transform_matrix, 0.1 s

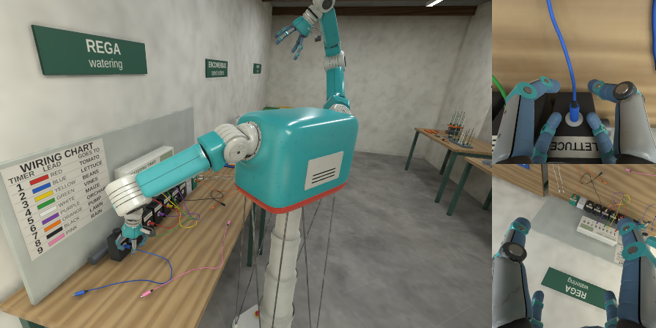R 286 -183 876, 57 28 -77, -26 95 15, 126, tips 0 -73 123, 72 0 123, 0 72 123, -72 0 123. L 360 534 67, 16 12 -98, -98 12 -15, 52, tips 0 32 124, 32 0 123, 0 -33 123, -33 0 122. Base. Camera -561 677 777, 73 -58 -36, -60 -80 5
right matrix: -0.779 -0.257 0.572 0.286 -0.110 0.954 0.279 -0.183 -0.618 0.154 -0.771 0.876; gripper: 0.126; thumb: 0.000 -0.073 0.123; index: 0.072 0.000 0.123; middle: 0.000 0.072 0.123; ring: -0.072 0.000 0.123
left matrix: -0.100 -0.982 0.163 0.360 -0.986 0.119 0.118 0.534 -0.135 -0.149 -0.980 0.067; gripper: 0.052; thumb: 0.000 0.032 0.124; index: 0.032 0.000 0.123; middle: 0.000 -0.033 0.123; ring: -0.033 0.000 0.122
base: 0.000 0.000 0.000

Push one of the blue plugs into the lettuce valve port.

left matrix: -0.099 -0.981 0.165 0.363 -0.986 0.119 0.119 0.536 -0.136 -0.151 -0.979 0.075; gripper: 0.057; middle: 0.000 -0.040 0.123; ring: -0.039 0.000 0.123
